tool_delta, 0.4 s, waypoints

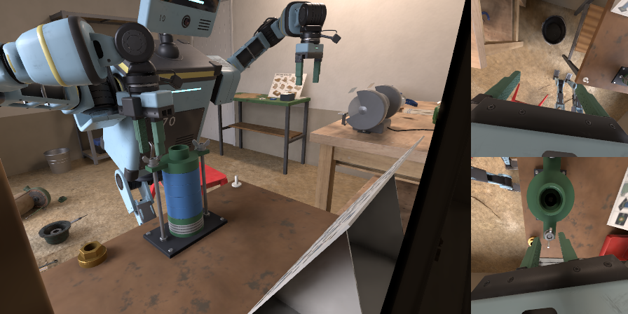R -186 174 548, 1 100 0, 89 -1 -46, 36. L 256 73 979, 0 100 0, -68 0 -73, 110. Base. Camera 422, -1 34 94, 100 2 0

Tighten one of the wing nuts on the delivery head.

R499500519501499501474 L500500500 B499500500
